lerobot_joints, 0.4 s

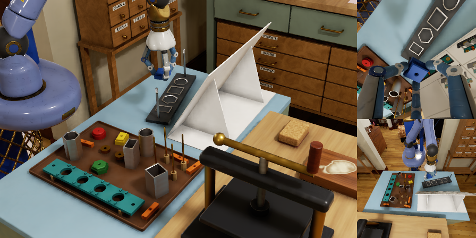R joints -63 35 -48 94 27 64 -13, 482 232 965, 0 0 -100, 93 35 0, 44, tips 0 -28 145, 27 15 146, -27 15 146. Torso joints 505. Base. Camera 1264 -802 1660, -48 68 -56, 83 56 -3
{"j1.pos": -62.5, "j2.pos": 34.6, "j3.pos": -47.5, "j4.pos": 93.7, "j5.pos": 27.5, "j6.pos": 64.1, "j7.pos": -13.0, "grip.pos": 31, "thumb_x.pos": 0.0, "thumb_y.pos": -27.9, "thumb_z.pos": 145.2, "index_x.pos": 27.3, "index_y.pos": 14.8, "index_z.pos": 145.7, "middle_x.pos": -27.3, "middle_y.pos": 14.7, "middle_z.pos": 145.8, "t1.pos": 504.7, "forward.pos": 0.0, "left.pos": 0.0, "turn_left.pos": 0.0}

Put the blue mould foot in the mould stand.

{"j1.pos": -70.4, "j2.pos": 38.4, "j3.pos": -45.1, "j4.pos": 87.3, "j5.pos": 28.4, "j6.pos": 66.5, "j7.pos": 2.7, "grip.pos": 21, "thumb_x.pos": 0.0, "thumb_y.pos": -17.3, "thumb_z.pos": 141.4, "index_x.pos": 9.3, "index_y.pos": 6.7, "index_z.pos": 138.7, "middle_x.pos": -9.3, "middle_y.pos": 6.6, "middle_z.pos": 138.8, "t1.pos": 504.6, "forward.pos": 0.1, "left.pos": 0.0, "turn_left.pos": 0.0}
